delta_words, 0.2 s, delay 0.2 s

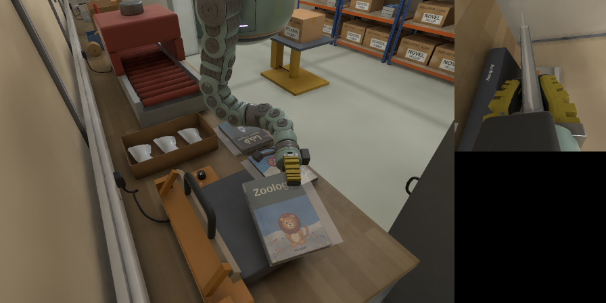R 132 501 453, -3 21 -98, 0 -98 -21, 20. Camera 630, -4 64 77, 100 7 0

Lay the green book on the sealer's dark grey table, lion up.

R left 2 down 46 tipaway 4 close 16
